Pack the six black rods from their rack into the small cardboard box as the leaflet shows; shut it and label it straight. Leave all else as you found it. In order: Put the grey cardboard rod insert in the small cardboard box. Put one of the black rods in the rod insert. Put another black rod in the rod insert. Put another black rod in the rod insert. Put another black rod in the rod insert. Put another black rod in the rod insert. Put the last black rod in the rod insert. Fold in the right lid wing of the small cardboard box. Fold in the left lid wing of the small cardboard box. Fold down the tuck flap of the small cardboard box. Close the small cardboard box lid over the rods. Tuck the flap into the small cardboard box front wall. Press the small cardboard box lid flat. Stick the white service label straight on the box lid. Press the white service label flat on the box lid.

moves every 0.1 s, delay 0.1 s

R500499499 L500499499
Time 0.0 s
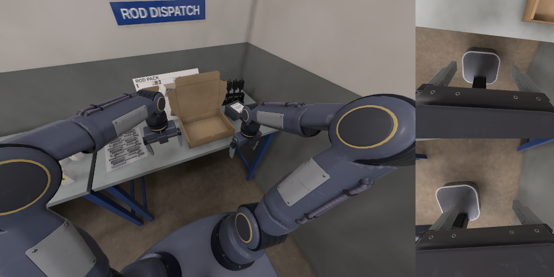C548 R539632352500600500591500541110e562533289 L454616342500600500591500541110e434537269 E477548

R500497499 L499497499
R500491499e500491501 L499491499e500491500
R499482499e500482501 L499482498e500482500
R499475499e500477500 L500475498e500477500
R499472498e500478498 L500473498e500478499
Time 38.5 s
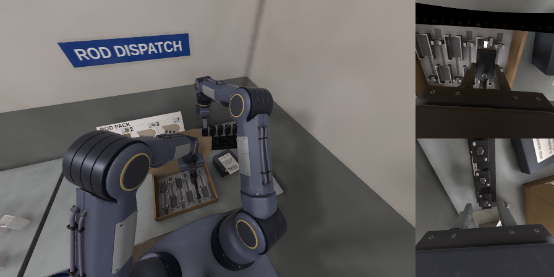C548 R492632400500600500512500401050e527553332 L479659336500600500595500531034e461546281 E477548

R499499498
hold
L499499499500500500500
hold
hold
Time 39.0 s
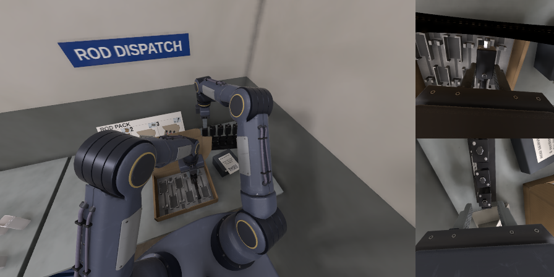C548 R492632400500600500512500401050e527553332 L479661336500600500595500532034e462547283 E477548

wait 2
R500509498500502500500 L499509499
R500518498500503499500 L499519499
R501521499500503499500 L499523499499500499500
R500516499 L499518499
R500513498 L499514499
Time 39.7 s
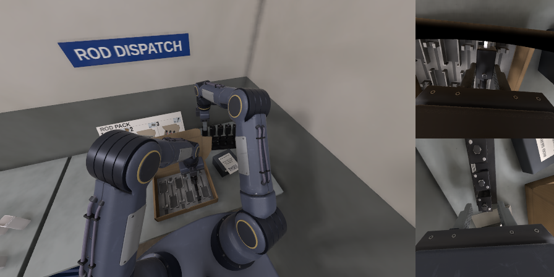C548 R492638400501600500509500400050e526554333 L479668336500600500595500532034e463550286 E477548

R499513498 L500513498
R500513498 L500512499
R499512498 L500512499
R499507498
R499502499 L500502499
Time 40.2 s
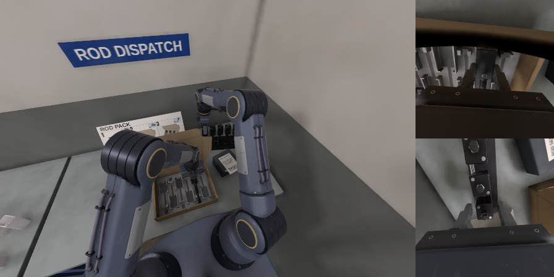C548 R492645400501600500508500400050e525556335 L479675336500600499595500532034e464555290 E477548

R500499499
R500499499500500500460
R500499499500500500460
R499499499500500500460
hold
hold
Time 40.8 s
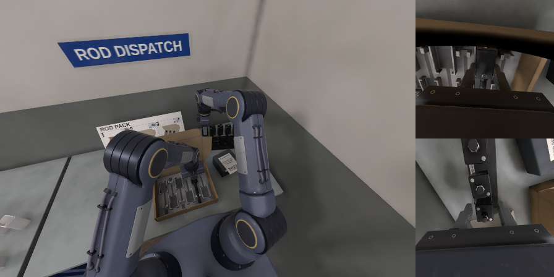C548 R492646400500600500508500400049e525556335 L479676336500600500595500532034e464555290 E477548

R500499498500500500466
hold
hold
R500496499
R499485499
R499472499
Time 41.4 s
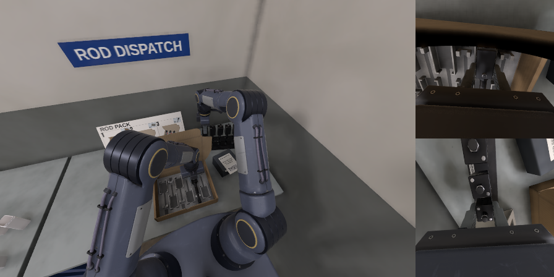C548 R492646400500600500508500400030e525556335 L479676336500600500595500532034e464555290 E477548

R499465498 L499499498
R499467498
R499478499
hold
hold
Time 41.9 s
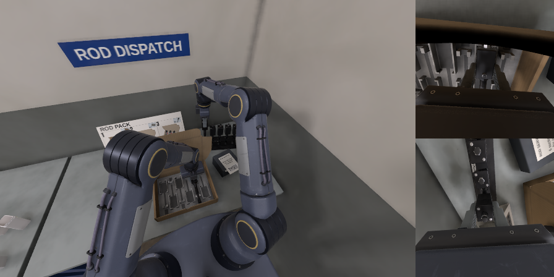C548 R492632400500600500508500400030e526553332 L479676336501600500595500532034e464555290 E477548

hold
R500483497501499501500 L500499499500500500510
R501467494501498503500 L500499499500500500506
R503458487504494509500
R506460480506489513500
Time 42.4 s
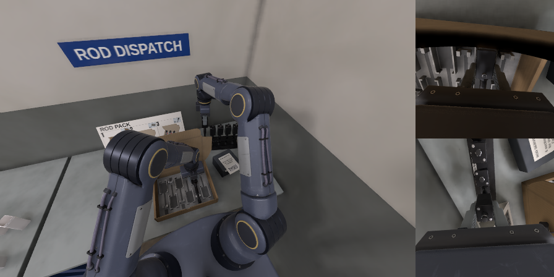C548 R492626399499600501510501400030e528550330 L479676336500600499595500532034e464555290 E477548

R510464478507488514500
R511468480506489513500
R511472482506490511500
R513472482507490510500 L499497499
R515471480507490509500 L499483499
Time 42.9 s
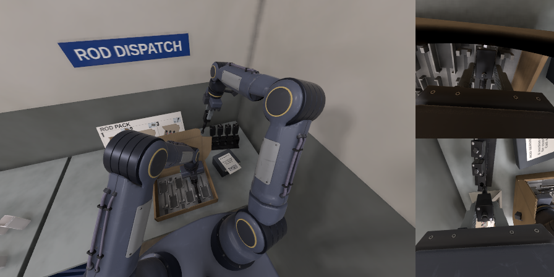C548 R497609390475597509526515405030e545539315 L479676336500600499595500532040e464555290 E477548

R516471479507490508500 L499468496501501500511
R516472479507491507500 L500462482505507499500
R517472478507491507500 L500465467508513497500
R518473476507491506500 L500471464510517496500
R517474476507491505500 L500478472508517495500
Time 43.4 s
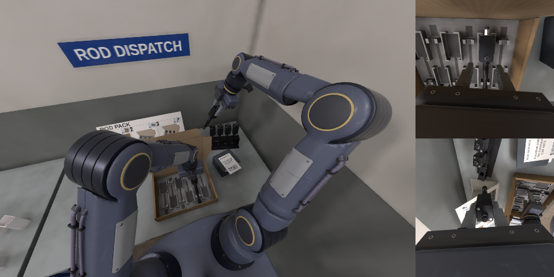C548 R506595381459590515539532413030e557534298 L479662330502600505597496523051e459544278 E477548

R516477477507491505500 L500479482506518495500
R516478475507490505500 L499476488506518495500
R515481472507490505500 L498472493505518495500
R514483470507490505500 L498470496504518495500
R512488468507488505500 L498468499503518495500
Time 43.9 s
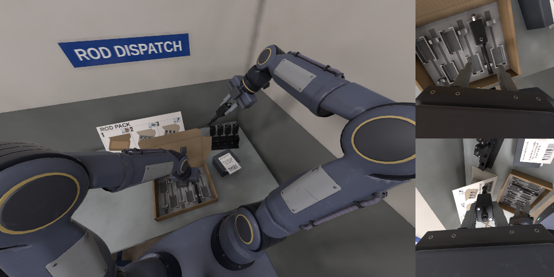C548 R515583369448584518549546426030e564533282 L479650321514598515599487491051e445535265 E477548

R509493466507487504500 L498467500503518494500
R504502466507487504500 L498466501503518494500
R499509467507487504500 L497466501503519495500
R493516470506487504500 L498467500503519495500
R489520474505488504500 L498467500503518495500
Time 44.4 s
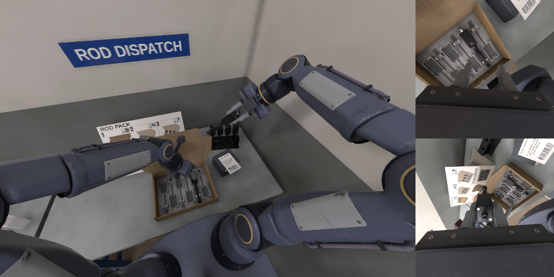C548 R519582353438576516559559445030e568534266 L478633322528595514588480458051e430533257 E477548

R484523477505489505500 L499468501503518494500
R480525479506490506500 L500469501503519495500
R476524481506490507500 L501471501504519495500
R473523483506491507500 L502472502504519495500
R472520486507491508500 L503474504503519494500
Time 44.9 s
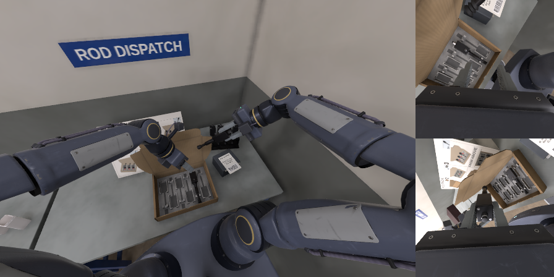C548 R510594342428569510561570463030e570536262 L478617322540591508568476431051e423533253 E477548

R474517488507493508500 L505476506503519494500
R484510492504496505500 L507479508503519494500
L508480510504519494500
L510482511503519494500e503506520
L511483513503519494500
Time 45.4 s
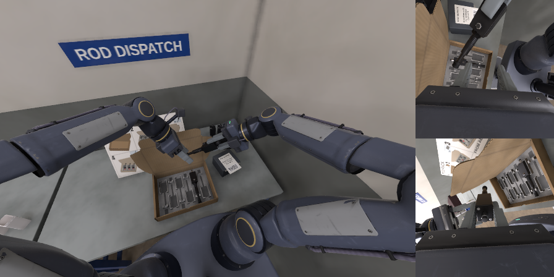C548 R500602337421560508557578475030e571536264 L480605326550587498538476411051e420536258 E477548

L512485515504519494500
L512487516504518494500
L512487517503518494500
L513487517503519494500
L513488515503518494500
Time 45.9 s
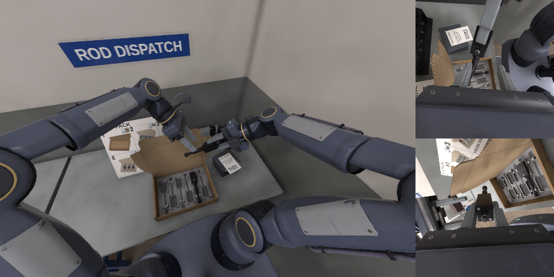C548 R501602337421560508557578475030e571536264 L486598335556582485504479402051e423541272 E477548

L512489512503517495500
L507492506502510497500
L502497501501504498500
hold
hold
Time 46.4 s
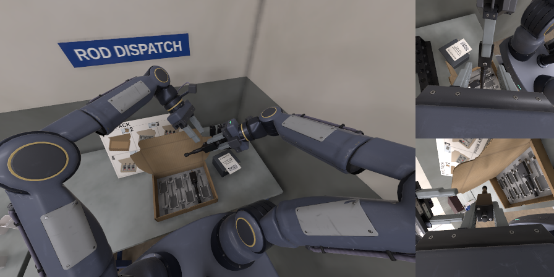C548 R501602337421560508557578475030e571536264 L491593340557578475480483403051e426548283 E477548

L500499499
hold
L503504497
L509514493
L514521490
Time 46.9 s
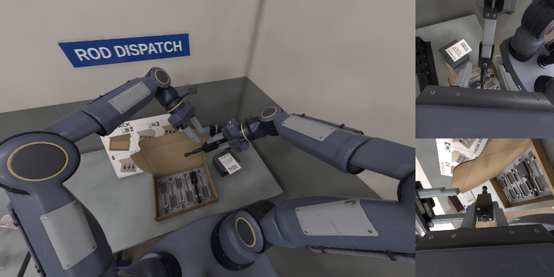C548 R501602337421560508557578475030e571536264 L492595340557578475480483403051e426548283 E477548

L516523490
L513517492500501500460
L507508495500501500460
L501501497501500500460
L499499498501500500460
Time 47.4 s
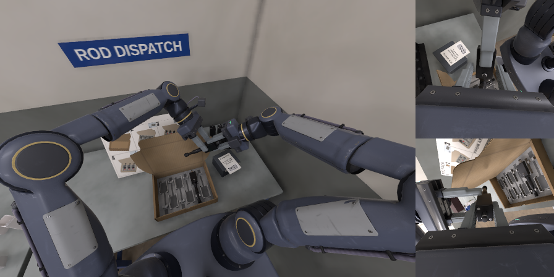C548 R501602337421560508557578475030e571536264 L498603337557578474479483404038e427548284 E477548

L499499498500500500466
hold
R499499499500500500520
hold
hold
hold
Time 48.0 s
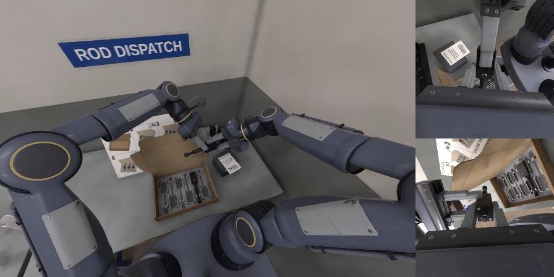C548 R500602337421560507557578475030e571536264 L497603337557578474480483404034e427548283 E477548

hold
hold
hold
L499499499
R507494498 L498500499
R520484496 L495503499
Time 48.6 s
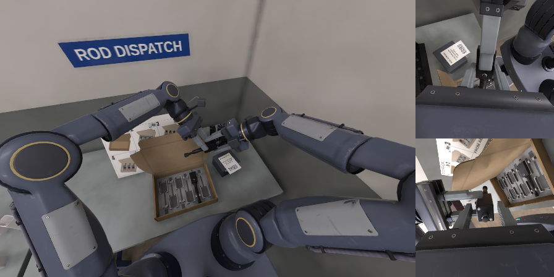C548 R500602337421560507557578475050e571536264 L497603337557578474479483404034e427548283 E477548

R528481501499502498500 L492505497500496501500
R526486512496507495500 L491506493500490503500
R517496523493511492500 L491507490499484505500
R505506528492513491500 L491509489499482507500
R498512528492513490500 L491510489499481507500
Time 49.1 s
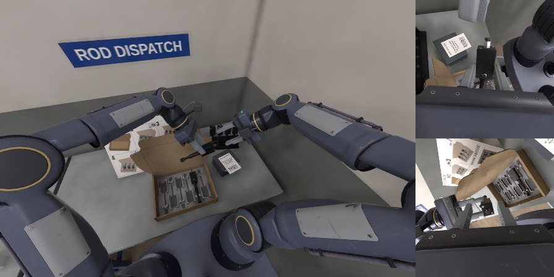C548 R511596343427567512560572463050e570536261 L494607335556581483496482402034e425544278 E477548

R496514528493514490500 L491511489498480507500
R496514528493514490500 L490512490498480506500
R496514528493514491500 L490513491498481506500
R496514529493514491500 L489514492497481506500
R496514529493514491500 L489514493497481506500
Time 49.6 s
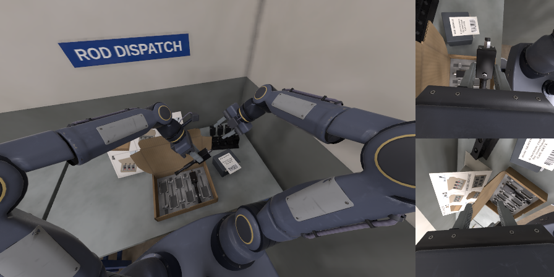C548 R509604359443580517559554440050e566533276 L489614330550587499532480407034e425538267 E477548

R497514528493514490500 L488516494497481506500
R496514528493514490500 L488517494497481506500
R496513527493513491500 L488517495496481506500
R496513527492513491500 L487517497496481506500
R497513526493513491500 L487517498496481505500
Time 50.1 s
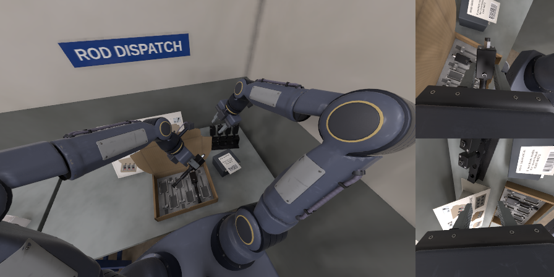C548 R507611374462591517550536421050e560533293 L484623328539592508563480425034e427535261 E477548

R497514526493514490500 L486518498495481505500
R497514527493514490500 L486519498495481505500
R497513527492514490500 L486518499496481505500
R497513527492514490500 L486518500496481506500
R496513527493514490500 L485518500495481506500
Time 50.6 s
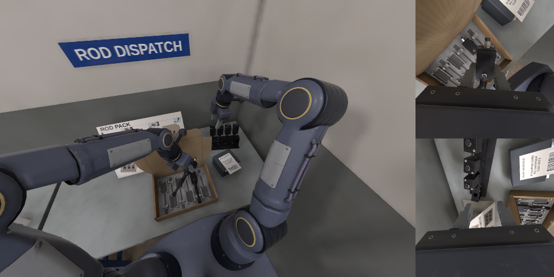C548 R506619388483598510533516407050e549538311 L477632328527595512586481453034e432534261 E477548

R496513525493513491500 L486518500495481505500
R496513525493513491500 L486518500495481505500
R497517520495511493500 L485518500495481505500
R498524513497507495500 L485518500495481505500
R500522505 L485518500495481505500
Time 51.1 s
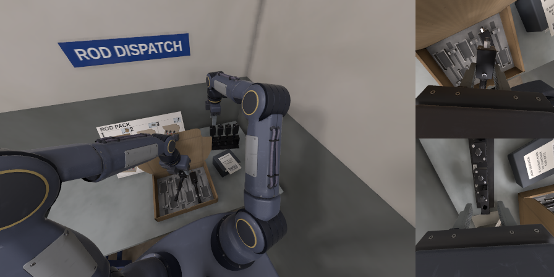C548 R504627400499600501513501401050e534548328 L469643328514598510598487487034e439535265 E477548

R500511501500501499500 L486517500495482506500e520506512
L485517501495481506500e521507514
L484519502494479506500
L484524502495480505500
L488530501496486504500
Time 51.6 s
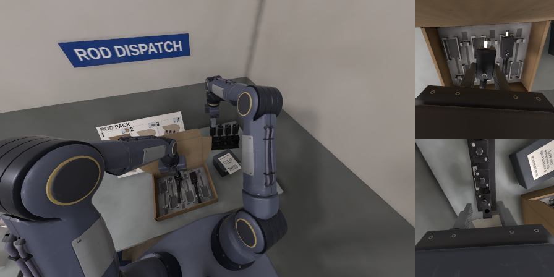C548 R504632401500600500512500401050e532551331 L461653329502600503597497523034e448538272 E477548

L494525499498493502500
L498512499
L499502498500499500500
hold
hold
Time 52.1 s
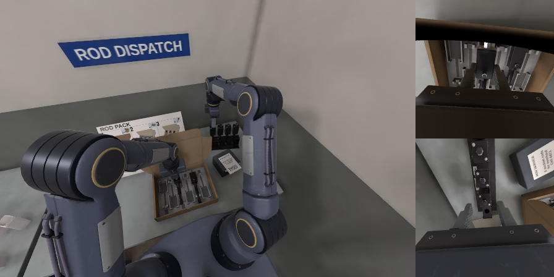C548 R504632401500600500512500401050e532551331 L459661329499600500595501532034e452543279 E477548

R500509499500498500500 L500510499
R500518499500497500500 L501520499
R500521499 L501523499
R499516498500499500500e502507506 L500518500501500499500
R499513498e503506506 L499515499
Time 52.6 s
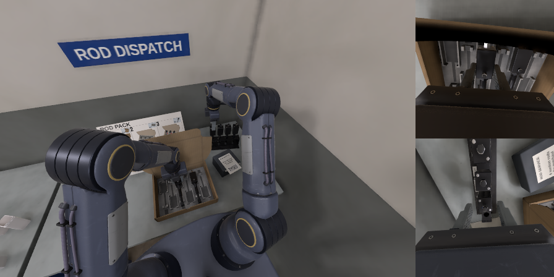C548 R504638401500600500514500401050e531552332 L459668330499600500595501532034e453546283 E477548

R499513498e501506505 L499513498
R500513499e498505505 L500512498
R500512498 L500512499
R500507499 L500508499
hold
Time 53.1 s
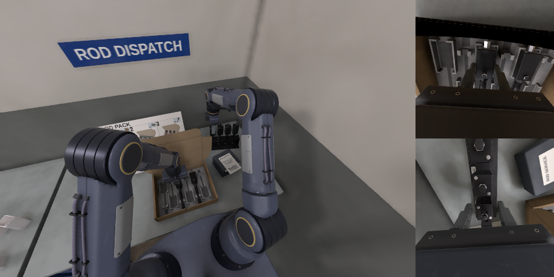C548 R504645401500600500515500401050e532555335 L459675329500600500595500532034e453550288 E477548

hold
R499499498500500500460
R499499498500500500460
R499499498500500500460
R500498499500500500460
R500498499500500500467
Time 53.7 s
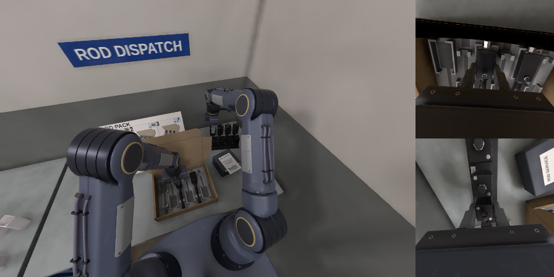C548 R504646401500600500515500401030e532555335 L459675330500600500595500532034e453550288 E477548

hold
R499496499
R499485499
R499472499
R500465499
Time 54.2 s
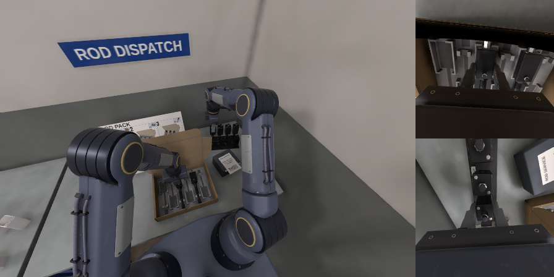C548 R504642401500600500515500401030e532555335 L459675329500600500595500532034e453550288 E477548

R500467498
R500479499
R499490499
hold
hold
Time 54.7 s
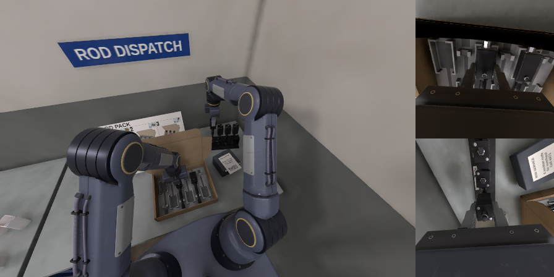C548 R504631401500600500515500401030e533551332 L459675330500600500595500532034e453550288 E477548

R500482496501499501500 L500500499500500500510
R501466492502497503500 L500500499500500500506
R502458483505493507500
R503462475508489510500
R505467473509488511500
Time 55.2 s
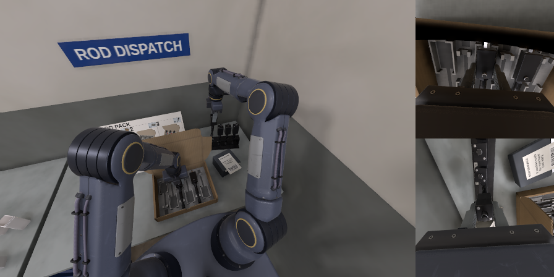C548 R504619397493600504521505402030e537546326 L459675330500600500595500532037e454550288 E477548

R506468475509488510500
R507470478508490509500
R508470479509490509500 L499497499
R510470478508490509500 L499483499
R511470477508490508500 L498468498501502499511
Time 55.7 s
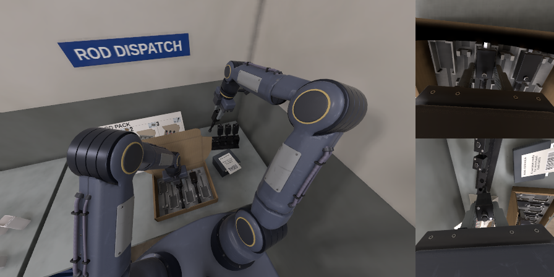C548 R508604386473595517537526411030e552536306 L459675330500600500595500532040e453550288 E477548

R512470476507491507500 L494459492504508496500
R511470475507490507500 L489458486507515493500
R511471475507490507500 L490466485507518493500
R512472474507490507500 L495475488506517494500
R513475473507490507500 L501478492506517494500
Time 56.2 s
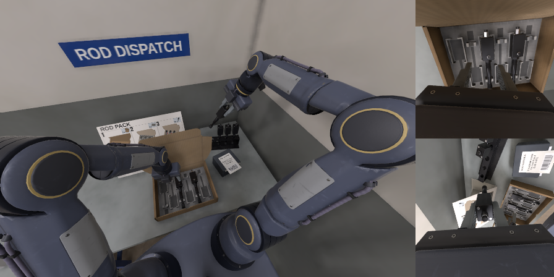C548 R515589374458588522547542423030e562533288 L456656326509599508599490512051e441539273 E477548

R512477471506489507500 L505475494506518494500
R509482468506488506500 L508473495506518495500
R507487466506487506500 L510471496505518496500
R502496464506486506500 L511471497505517496500
R497505464505485506500 L512470498505518496500
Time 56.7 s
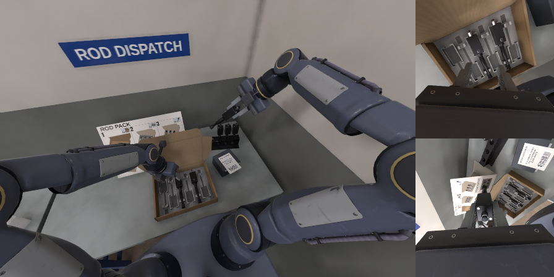C548 R520580359443579522556557439030e567534271 L460643323521597513596482479051e429534261 E477548

R491514466504486506500 L512469499505518495500
R487519470504487506500 L512469499504518495500
R483523475504488506500 L512469500504518495500
R480525479504489505500 L512471501504518496500
R476526481504490506500 L512471501504519496500
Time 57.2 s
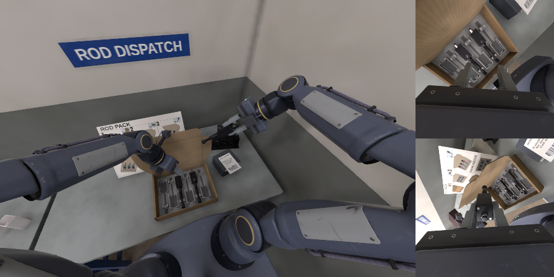C548 R514589344431571512561567458030e571536261 L466628324533594513583478449051e423533253 E477548

R474525483505491507500 L512472502504519495500
R473521486506491508500 L511474503504518495500
R472518488506492508500 L511475504504519495500
R483510493504495505500 L512477505504519495500
R493503496 L513478507503519494500
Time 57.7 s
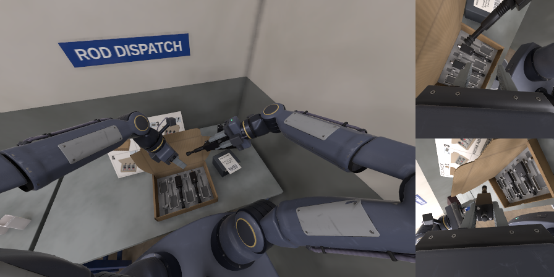C548 R501601337421561507558577474030e572536264 L472614326543590506559477423051e421534253 E477548

L514480508503519494500
L514481509503518494500
L516482510503519494500
L516483511503518494500e506508524
R501499499500500501500 L517484512503519494500
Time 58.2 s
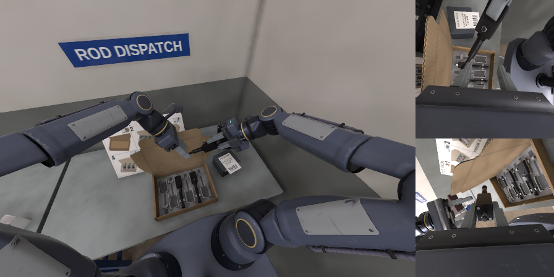C548 R501601337421560507557578475030e572536265 L479604331553585494527477407051e420537262 E477548

L518484512503519494500
L518484512503519494500
R499499498 L517484512503518494500
L516485510503518495500
L513486508503516495500
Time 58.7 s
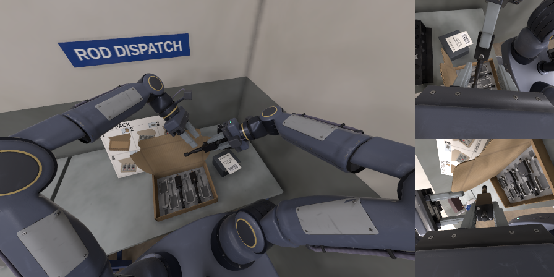C548 R501601337420560507557578475030e572536265 L488596338557580480493481402051e424543276 E477548

L508491505502510497500
hold
hold
hold
hold
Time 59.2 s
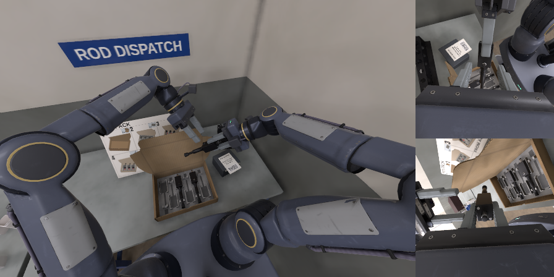C548 R501601337420560507557578475030e572536265 L491593340556579475480483403051e427547283 E477548

L506509496
L513518492
L517523490500501499500
L515520491500501499460
L509513494500500500460
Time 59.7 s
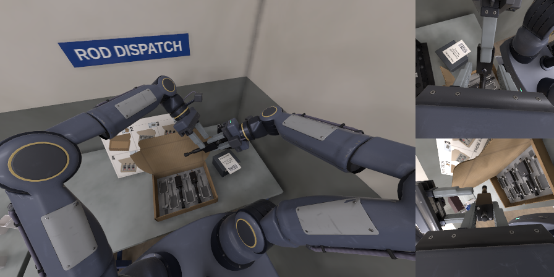C548 R501601337420560507557578475030e572536265 L496601338557578475480483404051e427547283 E477548

L503504497500499500460
L500500499500500500460
L499499499500500500466
hold
R500499498500500500520
hold
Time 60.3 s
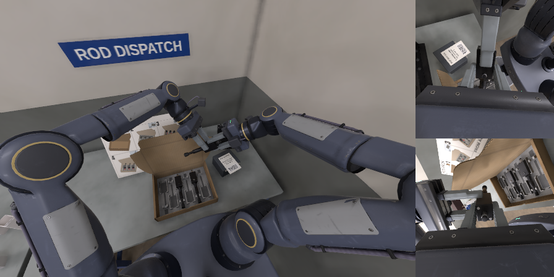C548 R501601337420560506557578475030e572536265 L498603337557578474480483404034e428547283 E477548

hold
hold
hold
hold
R501498498 L499499498
R512490497 L496501499
